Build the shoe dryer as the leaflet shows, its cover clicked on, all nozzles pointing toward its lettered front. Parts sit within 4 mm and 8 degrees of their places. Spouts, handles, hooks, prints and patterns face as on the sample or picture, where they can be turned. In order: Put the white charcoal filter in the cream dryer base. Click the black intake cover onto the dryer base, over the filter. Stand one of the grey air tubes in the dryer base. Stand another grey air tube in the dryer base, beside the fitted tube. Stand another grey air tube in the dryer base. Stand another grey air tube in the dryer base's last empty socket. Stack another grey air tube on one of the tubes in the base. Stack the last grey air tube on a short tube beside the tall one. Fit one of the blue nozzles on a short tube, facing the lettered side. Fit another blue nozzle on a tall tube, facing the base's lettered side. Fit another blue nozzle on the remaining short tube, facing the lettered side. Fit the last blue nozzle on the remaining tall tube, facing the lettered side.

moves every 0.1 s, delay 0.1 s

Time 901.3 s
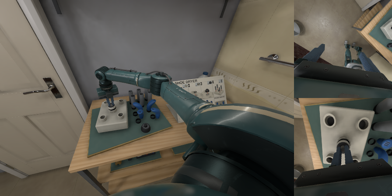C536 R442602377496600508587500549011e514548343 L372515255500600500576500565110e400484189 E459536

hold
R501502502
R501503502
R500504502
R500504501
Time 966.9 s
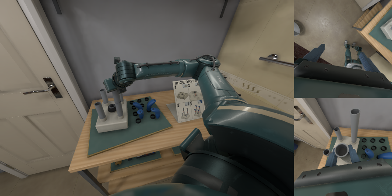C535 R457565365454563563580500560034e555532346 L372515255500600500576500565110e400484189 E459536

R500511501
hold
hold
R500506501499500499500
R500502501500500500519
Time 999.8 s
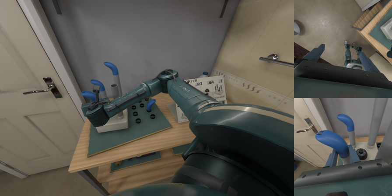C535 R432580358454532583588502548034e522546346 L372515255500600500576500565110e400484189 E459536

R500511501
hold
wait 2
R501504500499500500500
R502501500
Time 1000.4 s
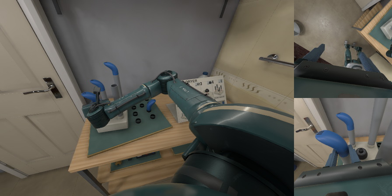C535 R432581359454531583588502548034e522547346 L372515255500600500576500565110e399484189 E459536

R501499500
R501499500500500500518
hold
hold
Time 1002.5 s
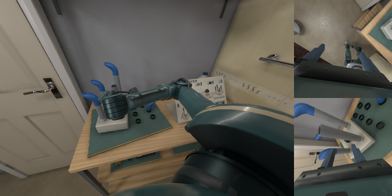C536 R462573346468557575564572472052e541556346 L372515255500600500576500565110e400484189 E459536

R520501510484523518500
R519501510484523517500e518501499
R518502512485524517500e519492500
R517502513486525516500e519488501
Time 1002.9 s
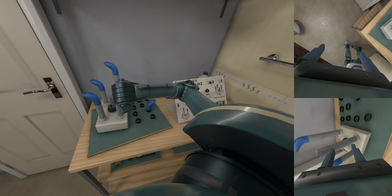C536 R471573350476567570528574439052e548557346 L372515255500600500576500565110e400484189 E459536

R516504513486526516500e515494499
R515504513486527516500e513500498
R514505514487527515500e514496499
R514505515488527514500e511495498
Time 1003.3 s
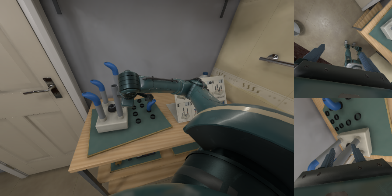C536 R477575356484576563484561422052e554555345 L372515255500600500576500565110e400484189 E459536

R512506515489528514500e509500498
R511507515489529513500
R510508516490529512500
R510507516491529512500e504498499
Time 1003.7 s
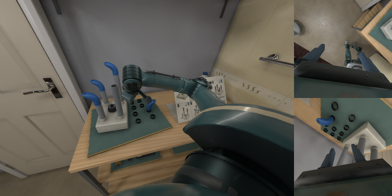C536 R483578362492583555442541430052e557556344 L372515255500600500576500565110e400484189 E459536

R510508516492530511500e505495500
R509508516492531511500
R508509516493530510500
R508510516493531509500e500502500
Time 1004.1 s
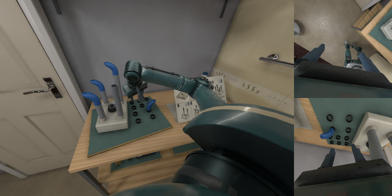C536 R487581369500589546411521460052e558555344 L372515255500600500576500565110e400484189 E459536

R508511517494532508500e499496501
R508511517495532507500
R508512517496532507500
R508513518496532506500
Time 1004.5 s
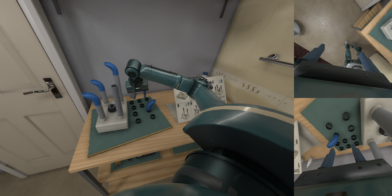C536 R491586376509593536400508504052e556556344 L372515255500600500576500565110e400484189 E459536

R508514518497532505500
R508516518498533504500
R508518518498533504500
R509520517499532503500
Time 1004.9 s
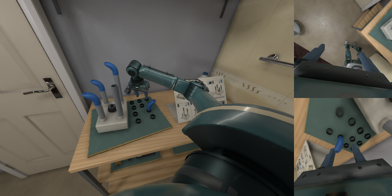C536 R494592384517595526413502550052e552559344 L372515255500600500576500565110e400484189 E459536

R509524517500532502500
R509527515500530501500e491507500
R508526510500522500500
R507521506501514500500
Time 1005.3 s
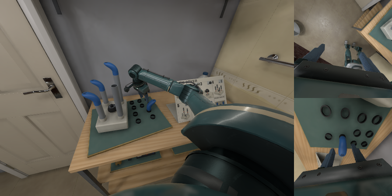C536 R499603391524596516444501583052e549562344 L372515255500600500576500565110e400484189 E459536

R504513502
hold
R500500500500500500500
hold
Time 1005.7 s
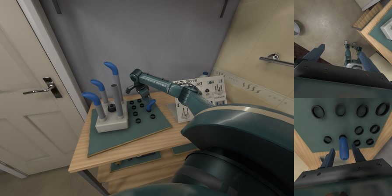C536 R500607391525596515451500587052e549563344 L372515255500600500576500565110e400484189 E459536

hold
R502510501
R504520502500499501500
R506528503
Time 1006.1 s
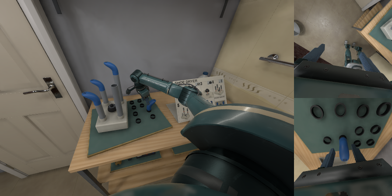C536 R501611392525596515450500587052e550565343 L372515255500600500576500565110e400484189 E459536

R507529504
R507528504
R506524504
R503516502
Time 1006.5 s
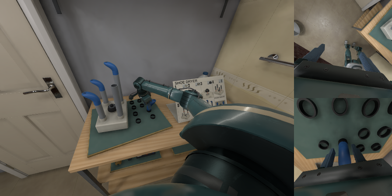C536 R504623393525596515450500587052e551569342 L372515255500600500576500565110e400484189 E459536

R502509501500500500476
R501504501
hold
R500501500
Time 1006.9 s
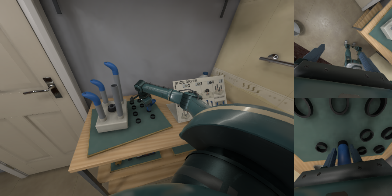C536 R504625394525596515450500587035e551570341 L372515255500600500576500565110e400484189 E459536

hold
hold
R500500500500500500493
R500500500500500500504
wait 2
R500490500
R499479500500499500500
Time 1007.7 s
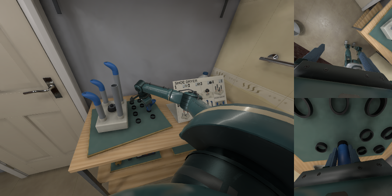C536 R504625394525596515450500587034e551569341 L372515255500600500576500565110e400484189 E459536

R497470499500494500500e504486504
R494466497500488500500
R488462494500479500500
R483461492500471500500
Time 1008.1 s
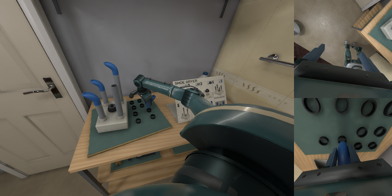C536 R502612393522596518439499580034e553564343 L372515255500600500576500565110e400484189 E459536

R483462492500468500500
R484466492499467500500
R484469492500467500500
R484470492500466500500
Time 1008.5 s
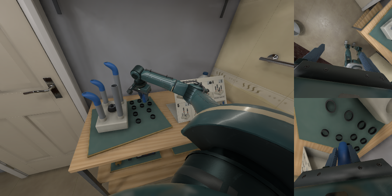C536 R495597390512596526410500543034e554559344 L372515255500600500576500565110e400484189 E459536

R486472492500467500500
R486472492500467500500e503487502
R486473492500467500500e502487502
R487473492500467500500
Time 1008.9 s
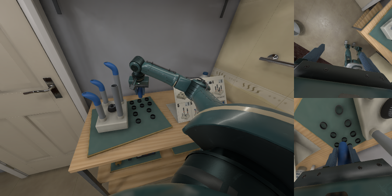C536 R488585386499596529400500495034e556554345 L372515255500600500576500565110e400484189 E459536

R488474492500466500500
R489474491500466500500
R489473490500467500500
R489473490500467500500
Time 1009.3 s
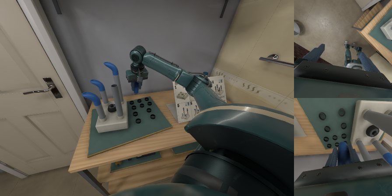C536 R483574383486596524415501448034e555550345 L372515255500600500576500565110e400484189 E459536

R490472490500467500500
R491472489500466500500
R491472487500466500500
R490472486501467500500e490482503
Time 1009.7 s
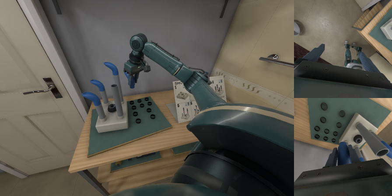C536 R479562378476596515450501414034e551546347 L372515255500600500576500565110e400484189 E459536

R487473484501467500500e492474502 Le500501499
R484473482500467500500e488473501
R478476479500467500500e481473501
R473481477500469500500e477477500
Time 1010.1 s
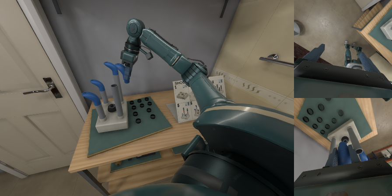C536 R473550371473596502497501400034e546535347 L372515255500600500576500565110e400484189 E459536

R471489478500474500500e477482499
R474497481500479500500e478490499
R483505489500487500500
R493511496500494500500
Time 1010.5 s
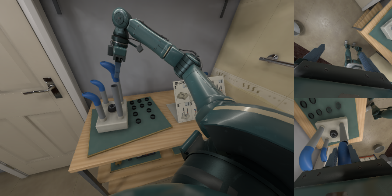C536 R461547363474596492532501405034e537531347 L372515255500600500576500565110e400484189 E459536

R499509499
hold
hold
hold
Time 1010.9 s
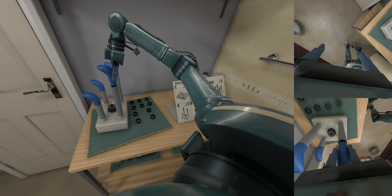C536 R460550362475596491535501406034e537532347 L372515255500600500576500565110e400484189 E459536

R500502501500500501500
R500505501501501502500
R500506500
R500506500500500500500
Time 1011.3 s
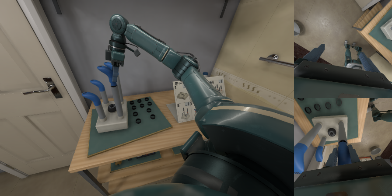C536 R460551362473596492534502406034e539533347 L372515255500600500576500565110e399484189 E459536

R500506500
R500507500
R500507500
R500509500
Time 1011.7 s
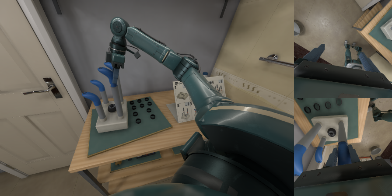C535 R460553362472596492534502406034e539534348 L372515255500600500576500565110e399484189 E459536

hold
hold
R500509500503500498490
R500510499506500499500
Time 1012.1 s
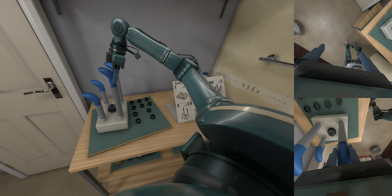C535 R460553362471595494534505406034e540534348 L372515255500600500576500565110e399484189 E459536

R501510500502500501500
R502511502496500502500
R501511503491500500500
R500511503490500496500
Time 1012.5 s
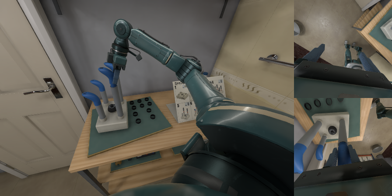C535 R460553362466594492534504406034e542536348 L372515255500600500576500565110e399484189 E459536

R499511502493500491500
R498511501497500488500
R498512500502500487500
R498505499506500492500
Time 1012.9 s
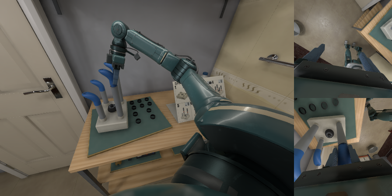C536 R460555362478597487534495406034e536534347 L372515255500600500576500565110e400484189 E459536

R500502498509500497500
R501502498509499501500
R502502499506499506500
R502503499502500508500
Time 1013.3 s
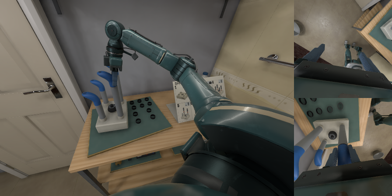C536 R460556362477597498534506406034e538534348 L372515255500600500576500565110e400484189 E459536

R501503501497500504500
R499503502494500500500
R499502501495500498500
hold
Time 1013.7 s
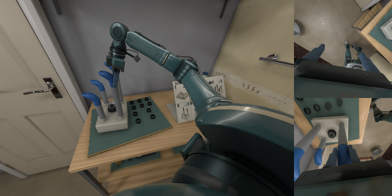C536 R460556362474596492534502406034e539536348 L372515255500600500576500565110e400484189 E459536

R500501500
hold
hold
R500504501
R501508501
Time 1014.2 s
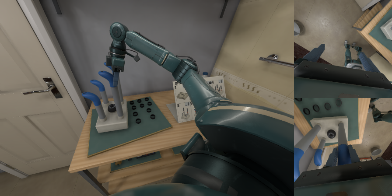C536 R460557362474596492534501406034e539536348 L372515255500600500576500565110e400484189 E459536

R501510500500500499500
R500513501
hold
hold
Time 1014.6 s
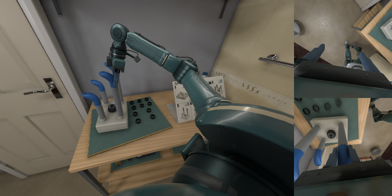C535 R460557362474596492534501406034e539536348 L372515255500600500576500565110e399484189 E459536

hold
R500506502500500500500
R500500502e501496500
R499498502
R499498501501500500518
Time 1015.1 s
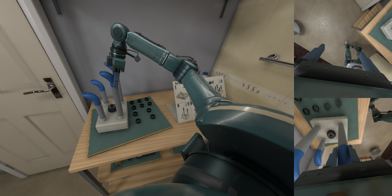C536 R461557362474596492534501406034e539535347 L372515255500600500576500565110e400484188 E459536

hold
hold
hold
hold
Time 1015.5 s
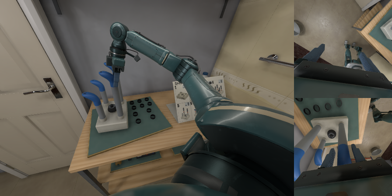C536 R460556362474596492534502406052e539535348 L372515255500600500576500565110e400484189 E459536

hold
R503491500
R506481501
R507473503
R508472502
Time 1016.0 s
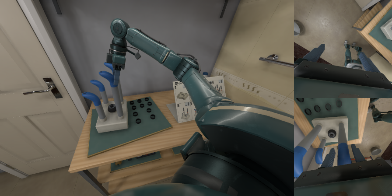C536 R462551363474596492534502406052e539532347 L372515255500600500576500565110e399484189 E459536

R509476498e506484497
R510483491e511485497
R514490476e518493498
R519496462e523501499
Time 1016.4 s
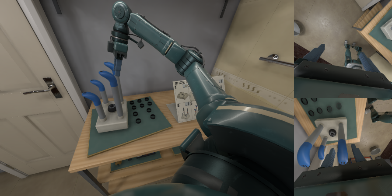C536 R466541360474596493534502406052e543526346 L372515255500600500576500565110e400484189 E459536

R522502454e529504498
R523509450
R522515452499500500500
R520519455
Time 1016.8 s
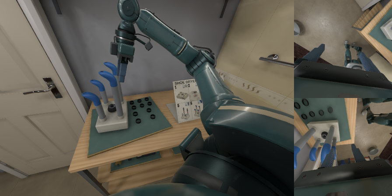C536 R475543341473596493534503406052e555529345 L372515255500600500576500565110e400484189 E459536

R517516463
R513509472
R507504484
hold
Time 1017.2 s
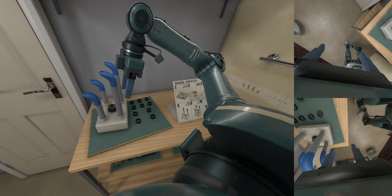C536 R481548326473596493534502406052e560531344 L372515255500600500576500565110e399484189 E459536

hold
hold
hold
hold
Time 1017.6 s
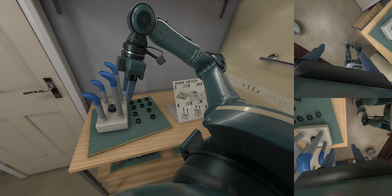C536 R481549326473596492534502406052e560531344 L372515255500600500576500565110e400484189 E459536

hold
hold
hold
hold
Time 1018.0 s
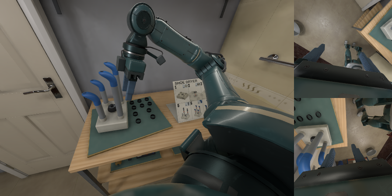C536 R481549326473596492534502406052e560531344 L372515255500600500576500565110e400484189 E459536

hold
hold
hold
hold
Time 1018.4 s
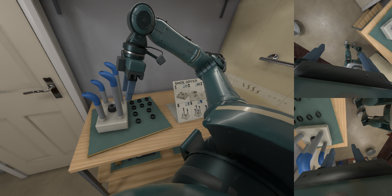C536 R481549326473596492534502406052e560531344 L372515255500600500576500565110e400484189 E459536

done
